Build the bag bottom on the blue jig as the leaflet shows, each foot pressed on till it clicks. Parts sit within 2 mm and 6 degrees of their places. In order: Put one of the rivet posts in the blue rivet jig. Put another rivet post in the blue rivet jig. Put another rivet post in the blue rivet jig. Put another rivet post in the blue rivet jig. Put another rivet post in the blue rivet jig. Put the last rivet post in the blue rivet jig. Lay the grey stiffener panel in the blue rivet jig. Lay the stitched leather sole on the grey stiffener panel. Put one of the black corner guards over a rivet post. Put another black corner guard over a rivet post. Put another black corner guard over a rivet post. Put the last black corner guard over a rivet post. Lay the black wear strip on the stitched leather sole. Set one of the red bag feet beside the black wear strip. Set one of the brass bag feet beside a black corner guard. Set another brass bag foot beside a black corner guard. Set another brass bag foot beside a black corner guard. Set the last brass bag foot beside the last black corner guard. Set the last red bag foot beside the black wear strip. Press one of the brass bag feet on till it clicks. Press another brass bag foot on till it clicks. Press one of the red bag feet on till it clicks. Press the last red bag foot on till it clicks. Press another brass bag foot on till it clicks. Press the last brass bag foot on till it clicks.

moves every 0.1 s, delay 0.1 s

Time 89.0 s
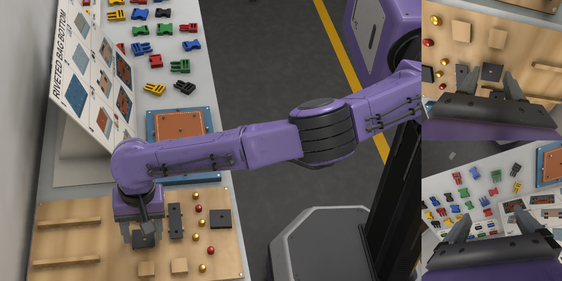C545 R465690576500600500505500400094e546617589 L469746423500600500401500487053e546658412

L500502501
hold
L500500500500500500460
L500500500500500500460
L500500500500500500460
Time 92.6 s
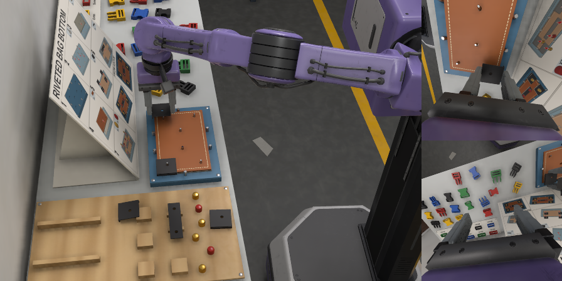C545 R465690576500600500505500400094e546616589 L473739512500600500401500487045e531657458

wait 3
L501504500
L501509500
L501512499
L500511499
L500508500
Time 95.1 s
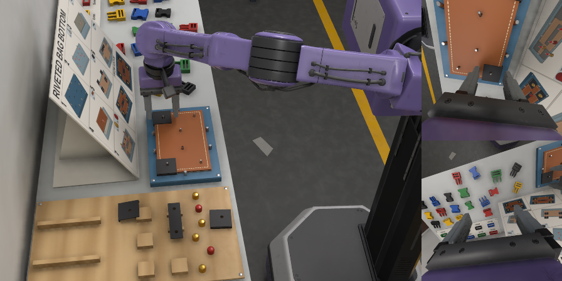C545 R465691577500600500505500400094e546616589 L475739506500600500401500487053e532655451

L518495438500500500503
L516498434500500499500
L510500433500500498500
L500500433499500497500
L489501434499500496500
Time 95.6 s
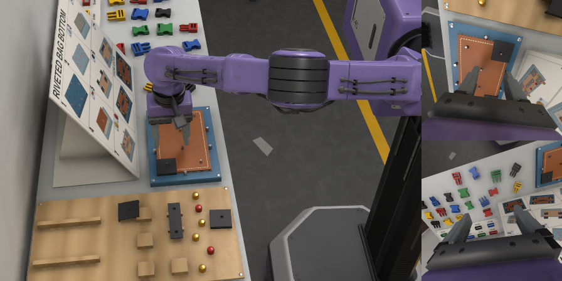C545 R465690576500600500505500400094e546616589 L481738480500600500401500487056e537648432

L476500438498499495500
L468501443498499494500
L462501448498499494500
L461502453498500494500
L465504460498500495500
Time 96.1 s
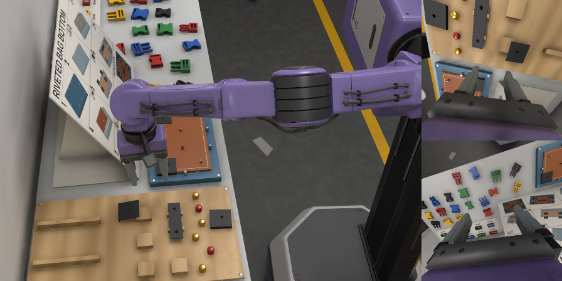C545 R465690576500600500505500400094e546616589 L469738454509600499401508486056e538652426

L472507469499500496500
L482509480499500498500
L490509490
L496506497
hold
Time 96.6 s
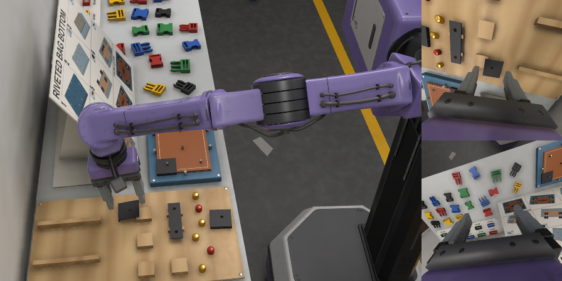C545 R465690576500600500505500400094e546616589 L459741442514599498402513486056e533664437

hold
hold
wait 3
L501509499502500500500
L502516498503500499500
L502518498503501499500
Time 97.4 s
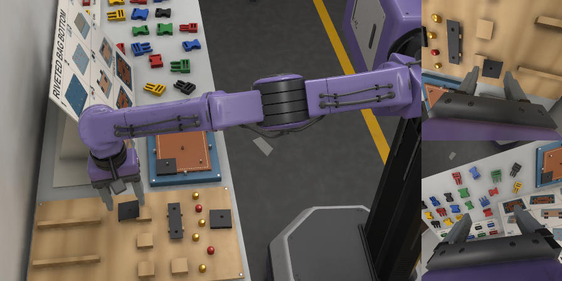C545 R465690576500600500505500400094e546616589 L460744442514599499402513486056e533667437

L501512499
hold
hold
hold
L500500500500499500460
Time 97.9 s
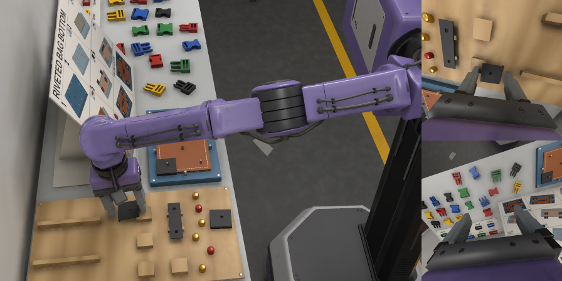C545 R465690576500600500505500400094e546616589 L460747442514599500402514488056e533669438

L500501500500500500460
L500501500500500500460
L500501500500500500490
L500501500500500500490
L500501500500500500490
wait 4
L500492500
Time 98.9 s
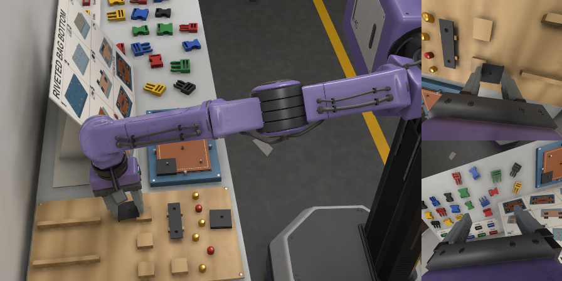C545 R465690576500600500505500400094e546616589 L460747442514599500402514487045e533670438

L502484502500501500500
L511475509501507502500
L524473518501515503500
L536478527502522504500
L543486532502526504500
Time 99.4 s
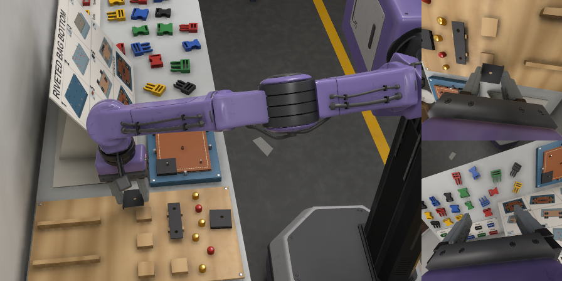C545 R465691576500600500505500400094e546616589 L464739446511599499401511498045e535660431

L546494535503528504500
L545498537502530504500
L543500539502530503500
L540500542502531503500
L534500546502531503500
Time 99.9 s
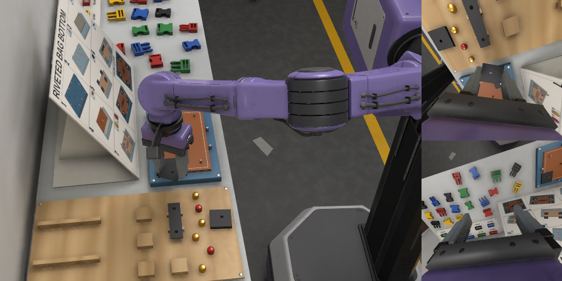C545 R465690576500600500505500400094e546616589 L484737462504600498409504542045e543647419

L528500550502532502500e495491515
L520500554502532501500
L513500556501532501500
L506500557501530501500
L502500557501529500500
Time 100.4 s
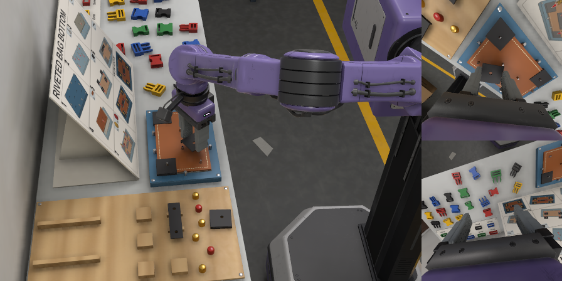C545 R465690576500600500505500400094e546617589 L494737486500600499441501581045e541644426

L500501555501528500500
L500501553501527500500
L499502546501523501500
L500504537500519501500
L500505525500512501500
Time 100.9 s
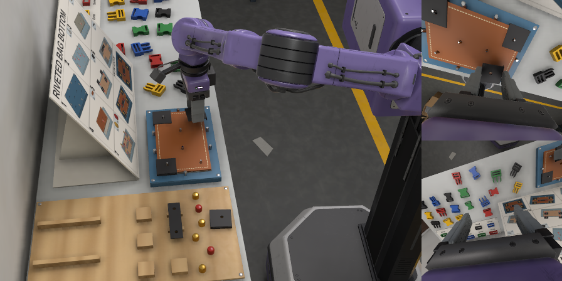C545 R465690576500600500505500400094e546616589 L493737511500600500481500598045e534648446

L500506514500507500500
L499504506
hold
L500501500
hold
hold
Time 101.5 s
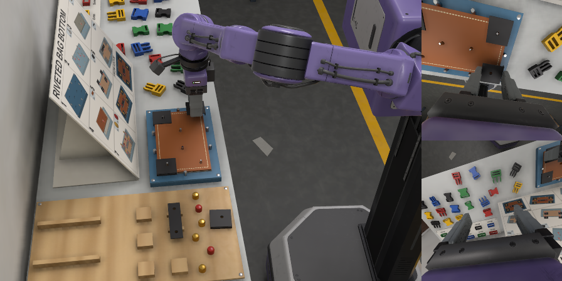C545 R465690576500600500505500400094e546616589 L493739515500600500487500599045e533650450

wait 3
L500504499
L501509499
L501512500
L500511500
L500507500
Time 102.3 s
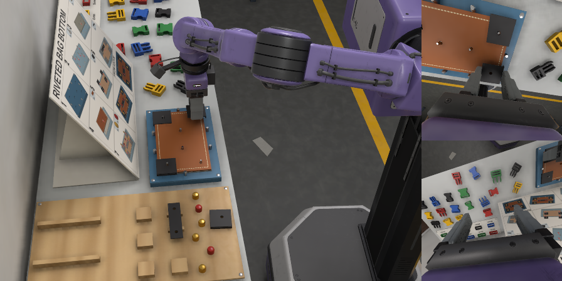C545 R465690576500600500505500400094e546617589 L494742515500600500487500599045e532651450

L500506500
L500507500
L500509499
hold
hold
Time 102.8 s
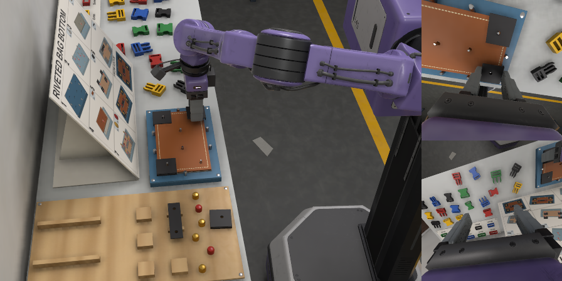C545 R466690576500600500505500400094e546616589 L493743515500600500487500599045e532652450

L500501499
L500495499
L500490500
L500487500
L501490500
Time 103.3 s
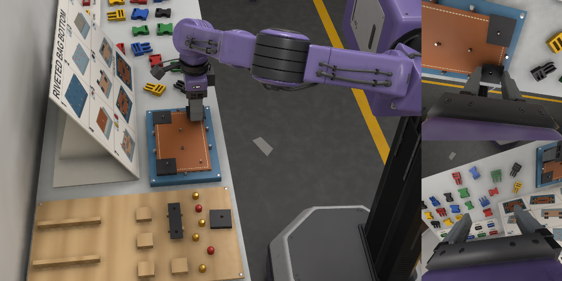C545 R465691576500600500505500400094e546617589 L493742515500600500487500599045e533651449

hold
hold
hold
hold
hold
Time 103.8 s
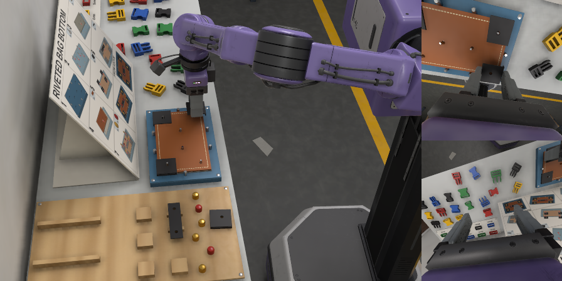C545 R465690576500600500505500400094e546617589 L493739515500600500487500599045e533650449

hold
hold
L500505500
L500509500
L500512500
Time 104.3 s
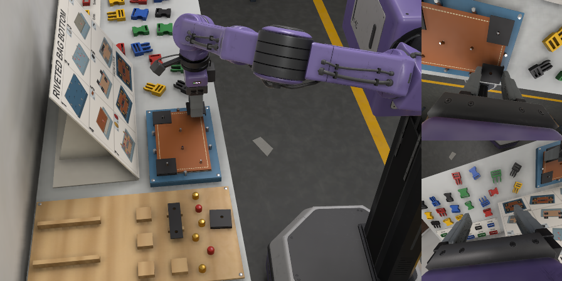C545 R465690576500600500505500400094e546616589 L493739515500600500487500599045e533650449

L500510500
L500508500
L500505500
L500505500
L500504500
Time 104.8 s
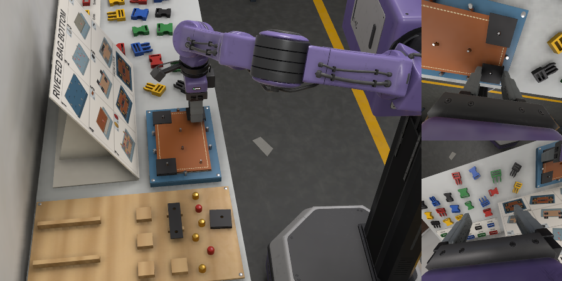C545 R465690576500600500505500400094e546616589 L493744515500600500487500599045e532652450

hold
L500501500
hold
hold
L500500500500501500510
L500500500500501500509
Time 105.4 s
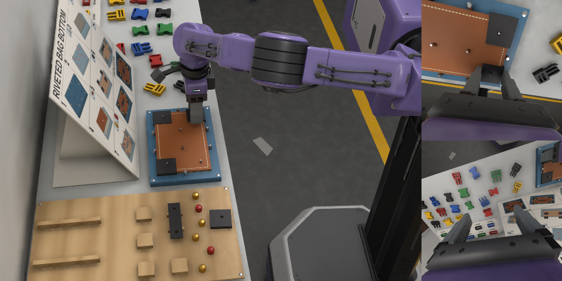C545 R465690576500600500505500400094e546616589 L493745515500600500487500599045e532653450

hold
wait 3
L500491499
L501483496
L504480480
L508483461
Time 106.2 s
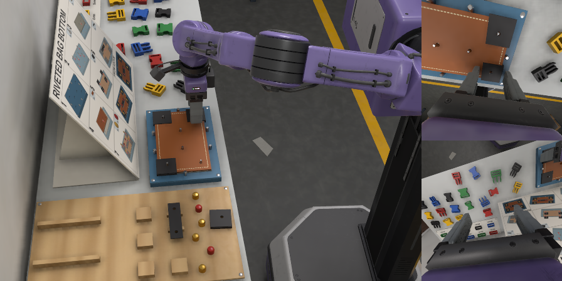C545 R465691576500600500505500400094e546617589 L493742514500600500488500599054e532652449

L510489444500501500500
L512494436500502500500e518484447
L513499433e522487447
L513500433500502500500
L513501433500502499500
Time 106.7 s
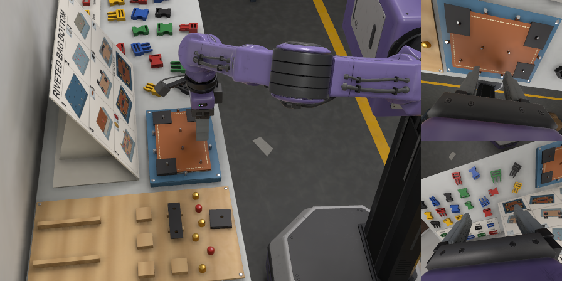C545 R465690576500600500505500400094e546616589 L499738488499600500490500599054e542644424

L513500433
L513500433499502499500
L513500433
L513501435499502500500
L512503438
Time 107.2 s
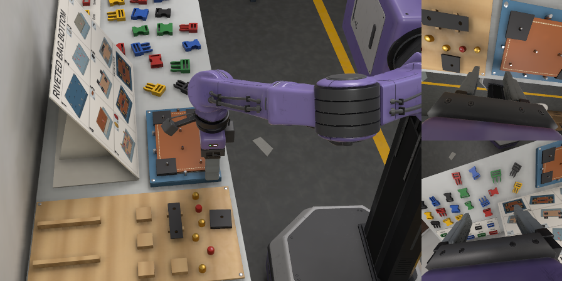C545 R465690576500600500505500400094e546617589 L504737462500600501492499600054e554643407

L510505447499502500500
L508508457
L505510472
L503510485
L501507494
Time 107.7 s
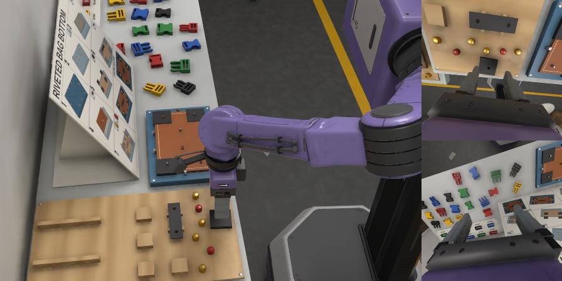C545 R465690576500600500505500400094e546616589 L509740439500600500495500600054e569646394

hold
hold
hold
hold
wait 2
L499509500
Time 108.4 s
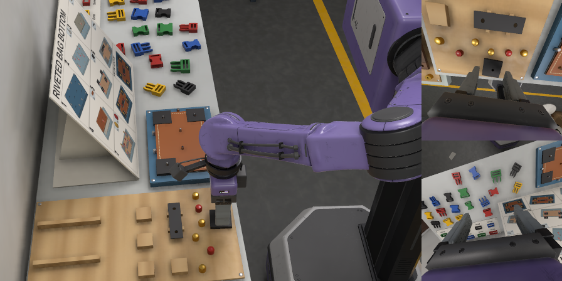C545 R465690576500600500505500400094e546616589 L509742438500600500495500600054e568647394

L499518500501500501500
L499520500
L499513500
L500506499500500500500
hold
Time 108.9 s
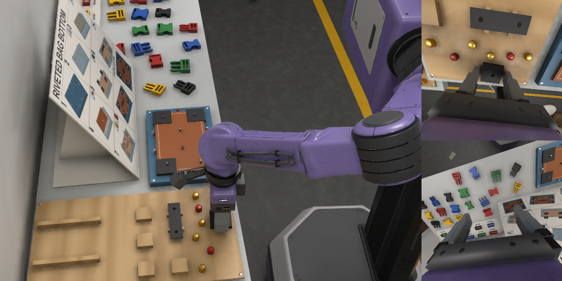C545 R465690576500600500505500400094e546616589 L508748438499600501495499600054e566649395

L501500500
L500499500500500500460
L500500500500500500460
L500500500500500500460
L500500500500500500490
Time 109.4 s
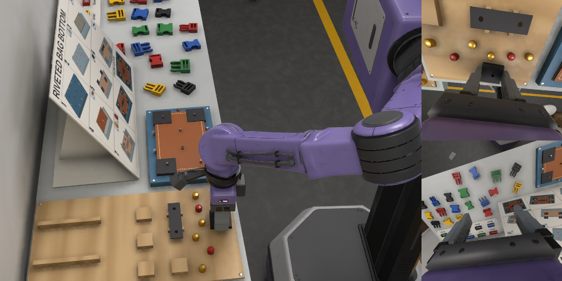C545 R465690576500600500505500400094e546616589 L509748438499600500495500600045e566649395

L500500500500500500490
L500500500500500500490
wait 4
L500490501
L499481503500497500500
L497473513500484500500
L494473523500470500500
L492479532500459500500
L491487536500455500500
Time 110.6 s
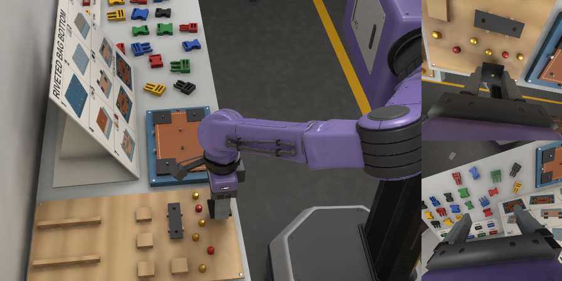C545 R465690576500600500505500400094e546616589 L508740442499600500478499597045e567646396

L491494537500453499500
L491498537501453499500
L490499537501453500500
L491500536500453500500
L491501535500454500500
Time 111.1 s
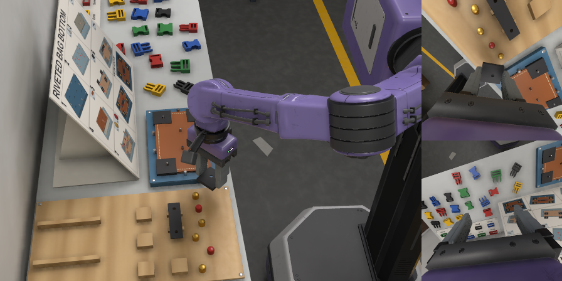C545 R465690576500600500505500400094e546616589 L503737458500600500419500558045e556644405

L492502533500457500500
L493503529501463500500
L494503523501470501500
L496505516501479500500
L497505509500487500500
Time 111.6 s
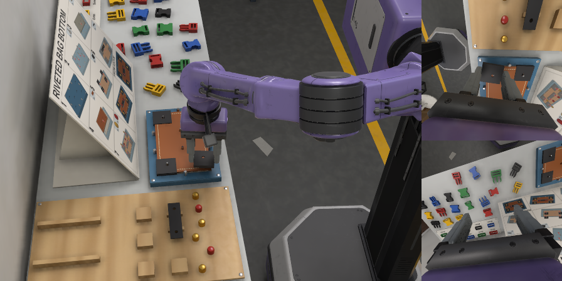C545 R465691576500600500505500400094e546616589 L499738472500600500400500499045e547646414

L499504504
hold
L500500500
hold
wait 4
L500505500
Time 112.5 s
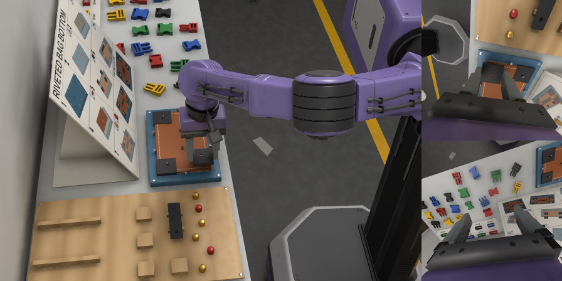C545 R465690576500600500505500400094e546616589 L499739474500600500401500488045e545647416

L500509500e498500503
L500512500e497503503
L499510500e497503503
L500508500
L500506500
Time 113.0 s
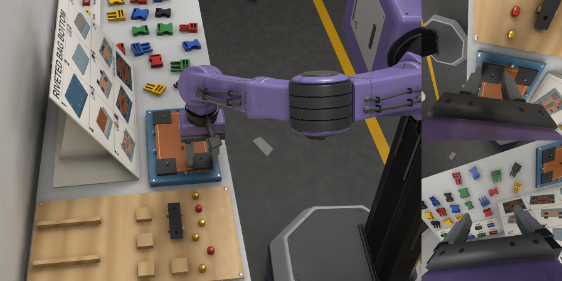C545 R465690576500600500505500400094e546616589 L498743474500600500401500488045e544648417

L501505500
L500504500
hold
hold
hold
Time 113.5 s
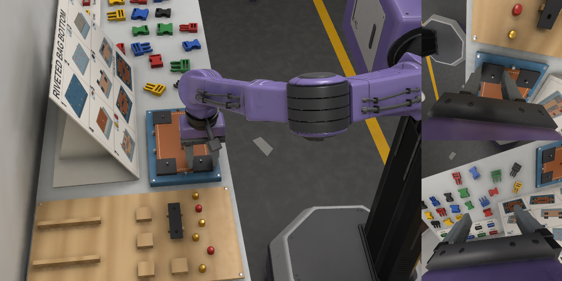C545 R465690576500600500505500400094e546616589 L498745474500600500401500488045e544649417

L500500500500500500510
L500500500500500500508
hold
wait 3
L500492500
L499484496
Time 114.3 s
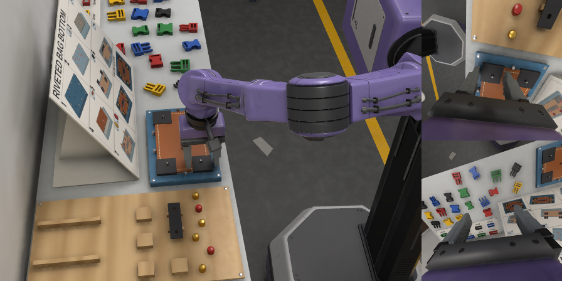C545 R465690576500600500505500400094e546616589 L498745475500600500401500488053e544649417

L494479481
L488482464
L482489448
L478495441500500500483
L477499438
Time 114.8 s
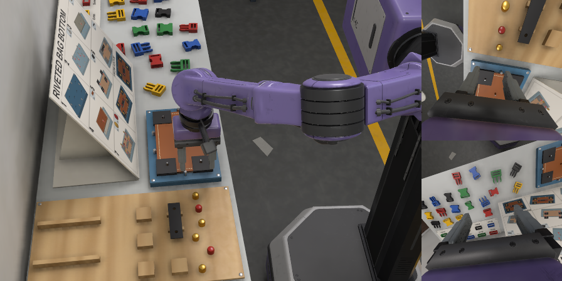C545 R465690576500600500505500400094e546616589 L495738464500600500401500488053e549646411

L479502442
L483504450
L487506461
L491508475
L495509486
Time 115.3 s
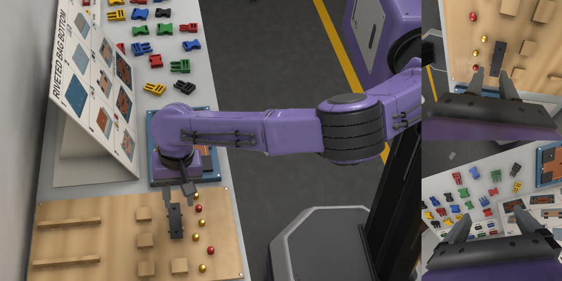C545 R465690576500600500505500400094e546616589 L486739438500600500401500488036e554650404

hold
L499503498
hold
hold
hold
L500509500
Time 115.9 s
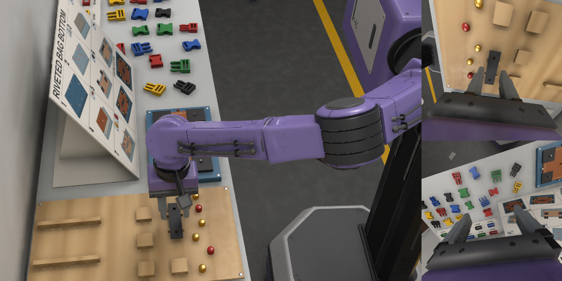C545 R465690576500600500505500400094e546616589 L485741436500600500401500488036e554651404

L500517501
L500518500
L500512500
L500505500
hold
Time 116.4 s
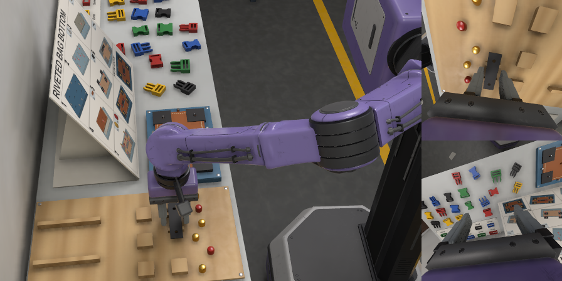C545 R465691576500600500505500400094e546616589 L485747436500600500401500488036e553653405

hold
L500500500500500500464
L500500500
hold
hold
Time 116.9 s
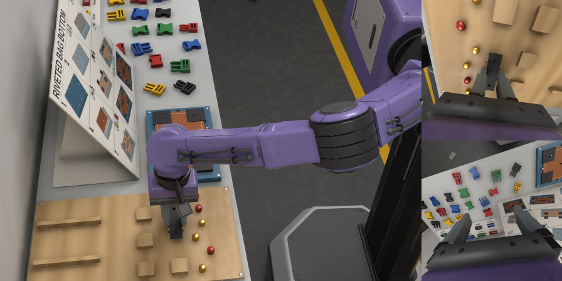C545 R465690576500600500505500400094e546616589 L485747436500600500401500488025e553653405

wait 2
L500492500
L500483503
L501475516
L501473532
L502479548
L501487557
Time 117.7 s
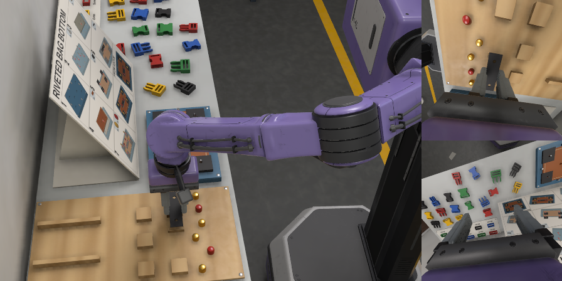C545 R465690576500600500505500400094e546616589 L485740440500600500401500488025e553650406

L502495561
L502499562
L502500561
L502500561
L502500558
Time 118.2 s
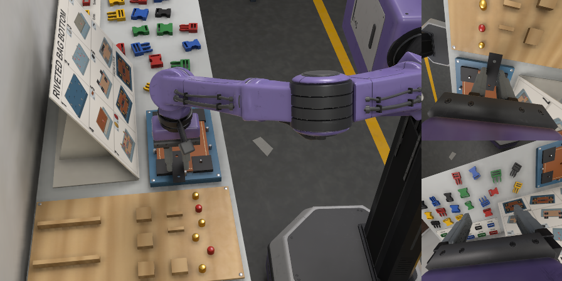C545 R465690576500600500505500400094e546616589 L485737467500600499401500488025e544647418

L502501553
L502503545
L501504535
L501505523
L501506512
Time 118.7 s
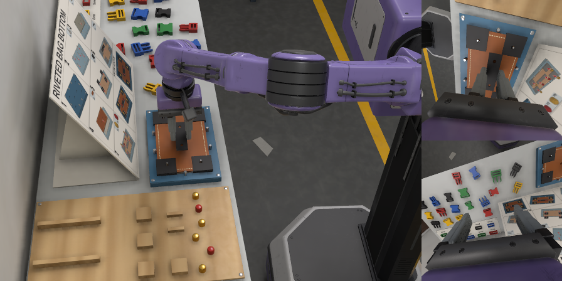C545 R465691576500600500505500400094e546616589 L486738490500600500401500488025e536649432

L500504505
hold
hold
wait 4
L500505500
L500510500
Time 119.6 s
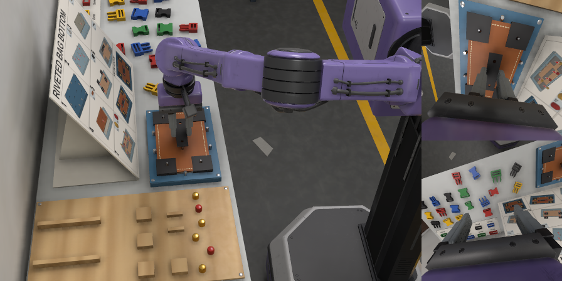C545 R465690576500600500505500400094e546616589 L486739493500600500401500488025e535650435

L501513500
L501511500
L500509500
L500508500
hold
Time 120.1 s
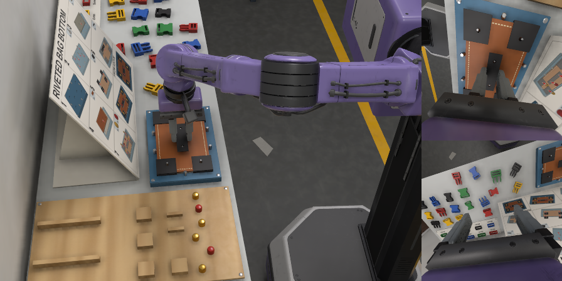C545 R465690576500600500505500400094e546616589 L486744493500600500401500488025e535653435

hold
hold
L500500500500500500510
L500500500500500500509
hold
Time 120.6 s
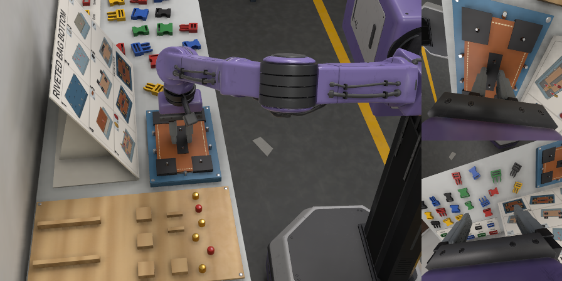C545 R465690576500600500505500400094e546616589 L486745493500600500401500488025e534654435

hold
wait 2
L500492499
L501484496
L504480482
L508483466
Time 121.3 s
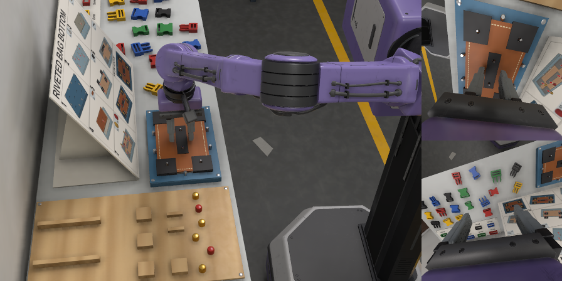C545 R465691576500600500505500400094e546616589 L486742492500600500401500488034e535652435

L511488449e520485460
L513494441500500500489e524487457
L514498437
L514500437
L513501439
